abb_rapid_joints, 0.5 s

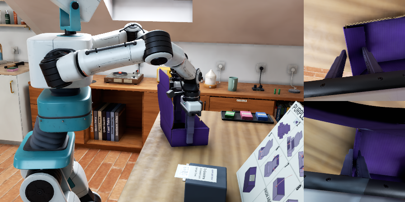R joints 107 18 -126 83 -68 63 55, 515 -113 868, 1 0 -100, 0 100 0, 9. L joints 107 19 -120 81 -69 69 54, 518 104 897, 0 -1 -100, 0 -100 1, 48. Torso joints 351. Base. Camera 178 -1194 1350, 16 95 -28, 99 -16 2
T_ROB_R: MoveAbsJ [107.1,18.1,-125.8,82.8,-68.5,63.3,54.6], vmax, fine, tool0;
T_ROB_R: g_MoveTo 8.9;
T_ROB_L: MoveAbsJ [106.8,19.0,-119.9,81.3,-69.2,69.1,54.1], vmax, fine, tool0;
T_ROB_L: g_MoveTo 48.4;
Set_torso [351.3];
Set_base [0.0,0.0,0.0];

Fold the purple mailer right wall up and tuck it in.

T_ROB_R: MoveAbsJ [106.0,18.0,-126.0,82.3,-68.4,62.9,54.1], vmax, fine, tool0;
T_ROB_R: g_MoveTo 32.0;
T_ROB_L: MoveAbsJ [106.3,20.2,-120.6,83.1,-70.1,68.2,54.5], vmax, fine, tool0;
T_ROB_L: g_MoveTo 9.3;
Set_torso [350.4];
